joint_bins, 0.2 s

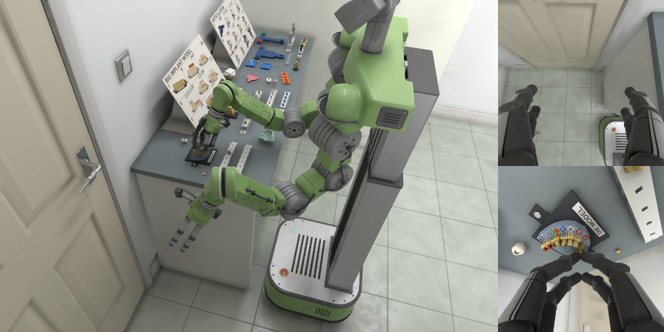R joints -17 5 39 80 154 121 21, 577 22 67, 33 38 -87, -76 65 0, 0, tips 19 -8 146, 18 7 147, -18 8 147, -18 -6 147. L joints 47 -11 73 77 127 165 162, 443 460 180, 46 0 -89, 0 -100 0, 126, tips 18 74 147, 18 -74 147, -18 -74 147, -18 74 147. Torso joints 620. Base. Camera 134 1037 1085, 16 -68 -71, -97 -26 3

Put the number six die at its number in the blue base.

128 128 126 128 130 124 130 0 128 130 127 128 123 125 128 123 126 128 134 125 128 128 128 128 128 128 128 255 128 128 128 128 128 128 128 128 128 128 128 128 128 128 128 128
